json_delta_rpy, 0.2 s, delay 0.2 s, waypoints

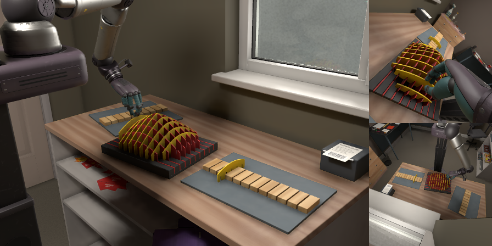R 479 244 134, 1 -10 -100, 15 -98 10, 9, tips 15 35 124, 24 59 125, 6 59 125, -9 40 62, -22 40 56. Base. Camera -290 -931 632, 61 70 -37, 74 -67 -4

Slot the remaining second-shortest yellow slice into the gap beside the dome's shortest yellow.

{"arm": {"position": {"x": -0.7, "y": 0.4, "z": -26.2}, "rotation": {"roll": -0.1, "pitch": 0.1, "yaw": -0.1}, "thumb": {"thumb_x": -0.3, "thumb_y": 0.6, "thumb_z": 0.0}, "index": {"index_x": 0.1, "index_y": -0.5, "index_z": 0.1}, "middle": {"middle_x": 0.0, "middle_y": 0.2, "middle_z": 0.0}, "ring": {"ring_x": 0.0, "ring_y": 0.1, "ring_z": 3.3}, "little": {"little_x": 0.6, "little_y": -0.5, "little_z": 2.4}}, "base": {"forward": 0.0, "left": 0.5, "turn_left": 0.0}}
